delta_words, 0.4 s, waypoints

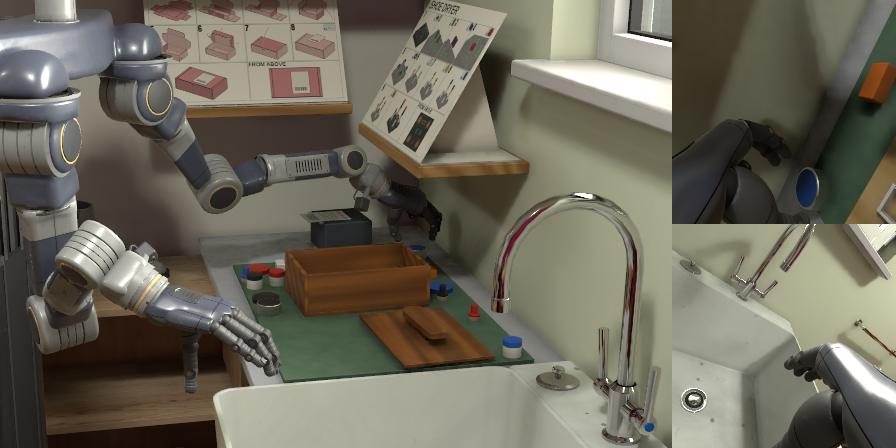R -132 566 1312, 34 94 -6, 93 -34 -14, 96, tips 15 -12 123, 21 106 124, 4 106 125, -13 107 122, -28 104 102. L 177 656 2285, 20 90 40, -98 16 12, 59, tips 15 -10 124, 24 -83 125, 6 -84 125, -10 -40 66, -21 -39 60. Base. Camera 1557, 0 27 96, 100 -1 0

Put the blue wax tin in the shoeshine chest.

R right 0 tipaway 0 L right 3 down 6 away 5 tipaway 1 ccw 1 open 1t500500500i500500500m500500500r500500500l500500500 B500500500
